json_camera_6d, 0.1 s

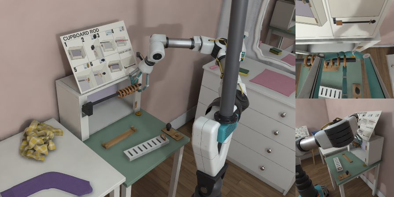R -80 -87 1733, -43 53 73, 89 11 44, 29, tips 0 -7 200, 6 3 200, -44 25 199. Base. Camera 1133, 7 -84 -54
{"arm": {"position": [-0.080, -0.087, 1.733], "rotation": [-0.153, -0.842, 0.517, 0.889, 0.110, 0.444], "gripper": 0.029, "thumb": [0.000, -0.007, 0.200], "index": [0.006, 0.003, 0.200], "middle": [-0.044, 0.025, 0.199]}, "base": [0.000, 0.000, 0.000]}

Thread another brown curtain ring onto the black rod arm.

{"arm": {"position": [-0.080, -0.087, 1.733], "rotation": [-0.153, -0.842, 0.517, 0.889, 0.110, 0.444], "gripper": 0.034, "thumb": [0.000, -0.006, 0.200], "index": [0.006, 0.002, 0.200], "middle": [-0.053, 0.030, 0.199]}, "base": [0.000, 0.000, 0.000]}
